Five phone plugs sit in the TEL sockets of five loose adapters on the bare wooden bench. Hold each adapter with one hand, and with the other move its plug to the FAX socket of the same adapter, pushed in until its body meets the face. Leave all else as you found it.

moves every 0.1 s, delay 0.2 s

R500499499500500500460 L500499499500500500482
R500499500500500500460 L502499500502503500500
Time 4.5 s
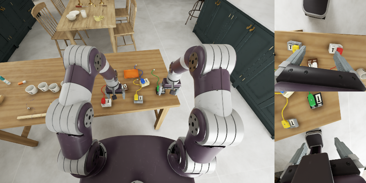C556 R550663354500600499600500501094e548553308 L463676355500600499400500500094e459560317

R502499502501501500465 L504498503506508500500
R504499505502501500500 L509496508513517500500
R507499508504501500500 L515494512520528500500
R507499510504502501500 L518493514522532501500
R507498510504502501500 L518493513520530503500
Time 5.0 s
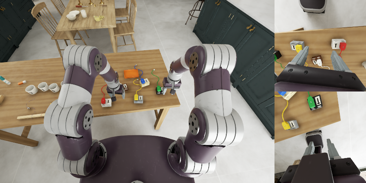C556 R551663356500600501600500500045e549554308 L466676357501599512402499518076e461559315

R506499509504501500500 L517494512519527504500
R504499508504501500500 L516495510517525505500
R504499508503501500500 L516495510516524507500
R504499508503501500500 L516495510515525508500
R504500510504501500500 L518495510515529509500
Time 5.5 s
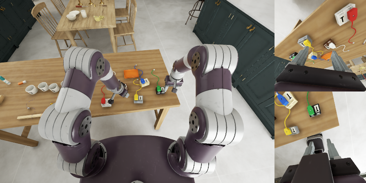C556 R554663361499600508600501498045e551554309 L475673364509590542424479561076e463558310

R504500511505500500500 L522494512516535510500
R504499512505500500500 L524494512516539511500
R503499511504500500500 L524495511516540511500
R502500512504500500500 L524495510517540510500
R502500512504500500500 L524495510518540509500
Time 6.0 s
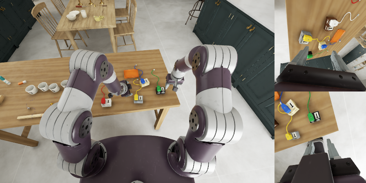C556 R556663367499599515600501497045e552556310 L486671371524579556476449582076e465561311

R501500512504500500500 L524496510519539508500
R500500512505499499500 L524496510520539508500
R499501511505499499500 L524496509521539508500
R499501510504499500500 L523496508522538507500
R498501510503499500500 L522497508523537507500
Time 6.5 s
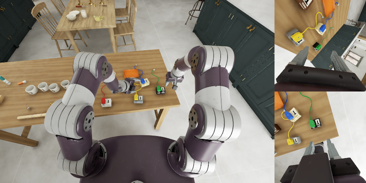C556 R557664374499598522600501498045e552558312 L499669377553566553540426554076e464566316

R498500511504499500500 L521498508524537507500
R497501510504499500500 L520499507524537508500
R496501509503499500500 L519499506525536508500
R495501509503499500500 L518499505526535509500
R495501509504498499500 L517500506526535510500
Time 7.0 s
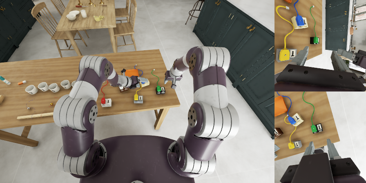C556 R556665380499596527600501500045e552560314 L511668381575557534565426483076e462575323

R495501508503498499500 L516501506526535511500
R495501509503498500500 L516502506526534511500
R494502510503498500500 L518502507526533511500
R492502510503498500500 L520503509526532512500
R488503513503497500500 L524504512524526509500
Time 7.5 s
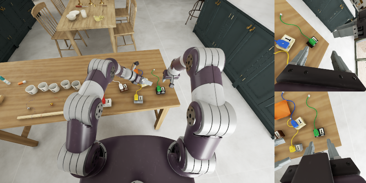C556 R553666385498595533600501503045e551562316 L521669384578561511542461418076e465584329

R485504516504496500500 L530504515521520505500
R486504513503497500500 L527504514515511502500
R489503509502498500500 L519503511509505500500
R493501504 L510500505
L503499501
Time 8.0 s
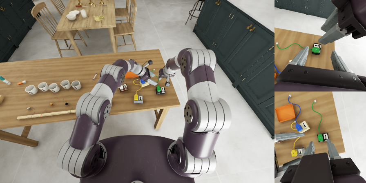C556 R547669392497593537600500508045e548566320 L534672391573568505509498400076e474594332

L500498499500499499500
hold
hold
hold
hold
hold
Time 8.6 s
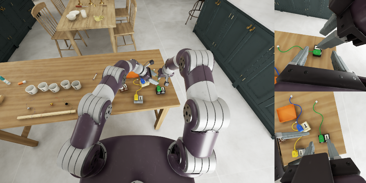C556 R546669393497593537600500509045e548567321 L535672393574567506509500400076e475597332

hold
Le496517491
R499498498 L498498498
hold
L499498498
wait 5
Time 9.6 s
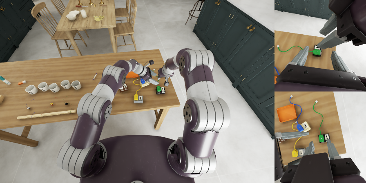C556 R546669393497593537600500509045e548567320 L535672392574567506509500400076e475596332

R500500498 L499500499
R500505499e500507501 L499505499e500508501
R499512499e500515501 L499513499e500516500
R499520499e500522501 L500521499e500523500
R499525499e500526503 L500525499e500527501
R500525499e500526503 L499525498e500526501
R500523499e500524502 L499523498e500525501
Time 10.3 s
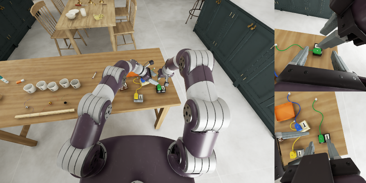C556 R546670393497593537600500509045e548566321 L535673393574567506509500400076e475596332

R500520499e500522501 L499519499e500522500
R499519498e500522501 L500519499e500522500
R499519499e500522501 L499519499e500522500
R499520499e500522501 L499520498e500523500
R500516499e500520500 L499516499e499520500
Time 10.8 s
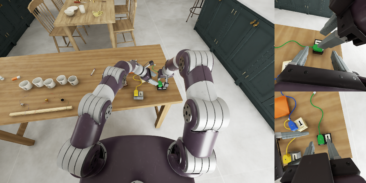C556 R546671393497593537600500509045e548567321 L535674392574567506509500400076e475596332

R500509499e500514498 L500509499e500514500
hold
hold
hold
hold
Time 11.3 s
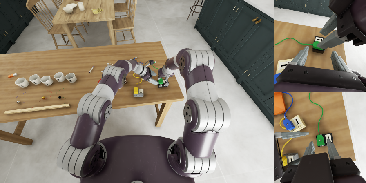C556 R546669393497593537600500509045e548567320 L535672392574567506509500400076e475596332

L499500499
R499503499 L501505500
R498509500500499500500 L504515501
R498516502 L509525502
R499521503 L513530502501500499500
R499520502 L514529501
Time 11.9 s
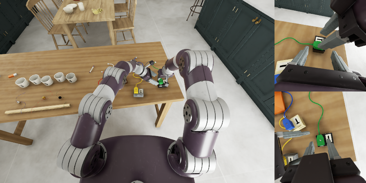C556 R546671393496593537600500509045e548568322 L536675393574567506509500400076e476600333

R499516500 L513521501
R499511499 L511513500
R499506499 L507506499
L502502499
R500500499
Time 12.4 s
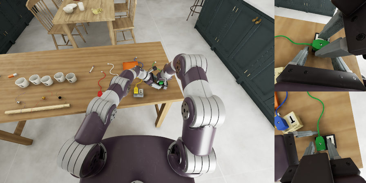C556 R546680394496593537600500510045e547575325 L543687394574567506508500400076e479615333

hold
hold
R499498499500500500475 L500499499500499500468
hold
L499499498500500500500
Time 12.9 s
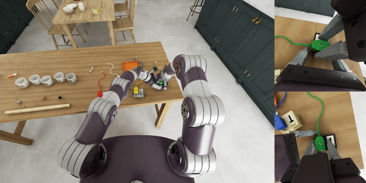C556 R546681394496593537600500510045e547576325 L544688394574567507509500400076e480616333

hold
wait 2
R500495499 L499500499
R500491499
R499488499
R499486499
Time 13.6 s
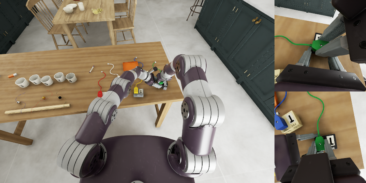C556 R546681394496593537600500510029e547575325 L544688394574566507509500400054e480616333

R499486498 L499503498
R501489499
R504493499
R509495500
R516497501
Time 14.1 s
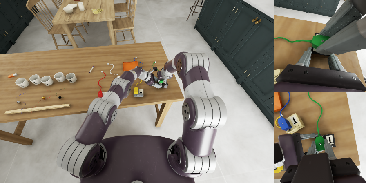C556 R546676394496593537600500510029e548572324 L544689394574566507509500400054e480617333

R520500502
R517502501
R511502500
R505501499
R501500499
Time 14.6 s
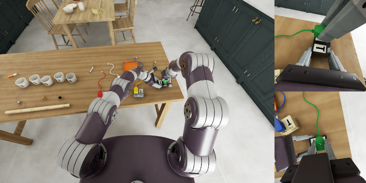C556 R553675395496593537600501510029e552572324 L544689394574566507509500400054e479617333

R500499499
hold
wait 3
R499500499
R499502499
R499504499
